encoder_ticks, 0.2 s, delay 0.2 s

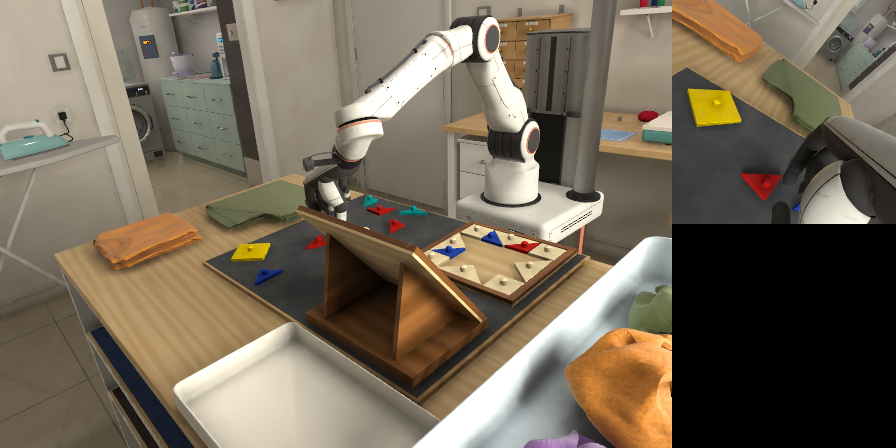R joints -6 30 81 -65 95 82, 676 -71 53, -1 1 -100, -9 -100 -1, 11, tips 24 44 154, 24 91 157, 8 62 105, -14 57 94, -31 55 84. Torso joints 372. Base. Camera 1251 775 510, -53 -75 -40, -79 61 -10
1984,2393,2965,1309,3134,2980,11,24,44,154,24,91,157,8,62,105,-14,57,94,-31,55,84,372,0,0,2048

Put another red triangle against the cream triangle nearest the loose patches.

2010,2443,2920,1305,3143,3002,11,24,44,154,24,90,156,8,62,106,-14,58,93,-30,55,84,372,0,0,2048
